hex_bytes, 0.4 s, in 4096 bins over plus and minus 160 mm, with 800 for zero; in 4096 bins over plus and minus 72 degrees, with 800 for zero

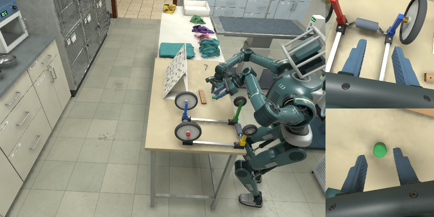R 430 1018 1355, 0 100 0, -47 0 88, 41. L 339 786 1034, -71 71 2, 3 0 100, 41. Base. Camera 1882, 2 66 75, 100 -4 0

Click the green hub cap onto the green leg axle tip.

8098029408008008009FD800800800800800800A10800800800
